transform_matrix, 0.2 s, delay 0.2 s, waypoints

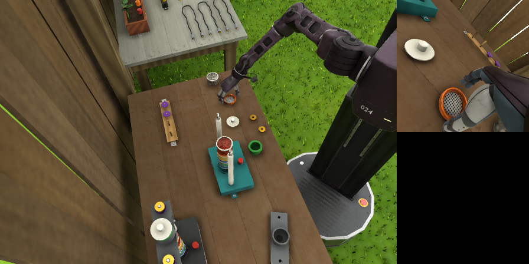R 123 -568 31, 0 0 -100, 92 -38 0, 72, tips 13 -3 104, 20 82 106, 6 82 105, -8 34 55, -18 33 50. Base. Camera 802 9 1099, -34 -43 -83, -67 73 -10
matrix: 0.385 0.923 0.004 0.123 0.923 -0.385 -0.001 -0.568 0.001 0.004 -1.000 0.031; gripper: 0.072; thumb: 0.013 -0.003 0.104; index: 0.020 0.082 0.106; middle: 0.006 0.082 0.105; ring: -0.008 0.034 0.055; little: -0.018 0.033 0.050
base: 0.000 0.000 0.000

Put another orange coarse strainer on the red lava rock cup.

matrix: 0.384 0.923 0.002 0.122 0.923 -0.384 -0.002 -0.569 -0.001 0.003 -1.000 0.017; gripper: 0.073; thumb: 0.012 -0.004 0.104; index: 0.020 0.082 0.105; ring: -0.008 0.035 0.055
